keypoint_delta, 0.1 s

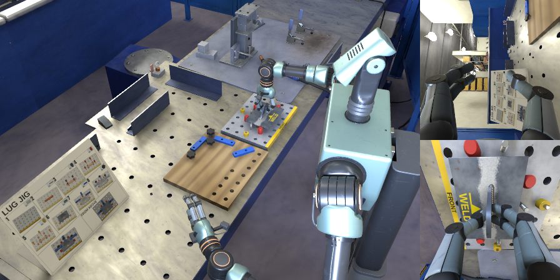R 231 1212 1548, 1 100 0, -87 1 49, 0, tips 0 -9 145, 12 8 146, -12 7 146. L -96 1027 820, -40 -1 92, -5 100 -1, 55, tips 0 37 145, 12 -35 146, -12 -35 146. Base. Camera 1283, -2 67 74, 100 3 0

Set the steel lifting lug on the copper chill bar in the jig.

R499501500t500524486i500481490m500478488 L500500499501504500501495500i500500500m500500500 B500500500
